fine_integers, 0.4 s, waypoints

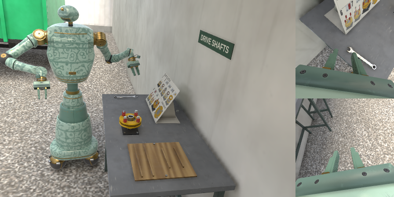R 457 -221 110, 70 4 -71, 5 -100 -1, 33. L 195 554 195, 54 25 -81, 41 -91 -1, 37. Base. Camera 2213 -41 890, -86 31 -40, 30 95 10
45709,-22060,11023,-28793,-759,-11886,3277,19474,55355,19512,-27997,-5995,-9123,3748,0,0,0

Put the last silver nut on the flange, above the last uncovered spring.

45502,-21902,11192,-28797,-770,-11908,3278,19288,55489,19478,-28007,-6002,-9114,3748,-2733,2965,-500
